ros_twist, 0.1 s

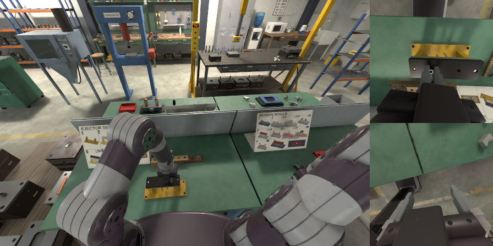R 238 -500 258, 0 0 -100, 0 -100 0, 94. L 331 74 150, 0 -1 -100, 9 100 -1, 11. Base. Camera 23 -5 861, 72 -1 -69, -2 -100 0

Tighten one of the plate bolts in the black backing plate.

right_twist: {linear: {x: 0.000, y: 0.000, z: 0.000}, angular: {x: 0.00, y: 0.00, z: 0.00}}
right_gripper: {position: 0.094}
left_twist: {linear: {x: 0.000, y: 0.000, z: 0.000}, angular: {x: 0.00, y: 0.00, z: 0.00}}
left_gripper: {position: 0.000}
cmd_vel: {linear: {x: 0.000, y: 0.000}, angular: {z: 0.00}}
